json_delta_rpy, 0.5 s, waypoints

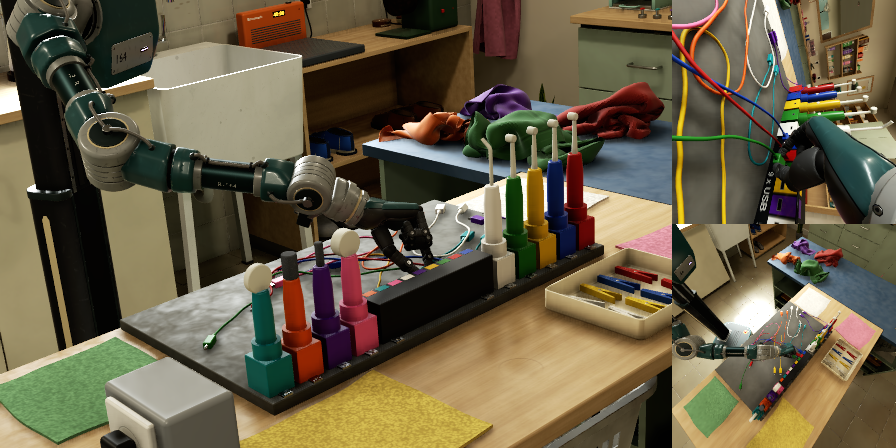R 749 -183 62, 57 -16 -81, 44 89 13, 3, tips 16 35 124, 17 60 125, 7 45 63, -10 42 56, -22 42 51. Base. Camera 1320 -1635 710, -42 84 -34, 91 41 -8

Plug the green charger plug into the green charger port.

{"arm": {"position": {"x": 4.2, "y": -1.5, "z": 1.3}, "grip": 0.00, "thumb": {"thumb_x": 4.1, "thumb_y": 27.5, "thumb_z": -12.4}, "index": {"index_x": 3.7, "index_y": -26.6, "index_z": -12.6}, "middle": {"middle_x": 0.0, "middle_y": 0.0, "middle_z": -0.1}, "ring": {"ring_x": -0.5, "ring_y": -0.5, "ring_z": 0.5}, "little": {"little_x": 0.8, "little_y": -0.8, "little_z": 0.7}}}
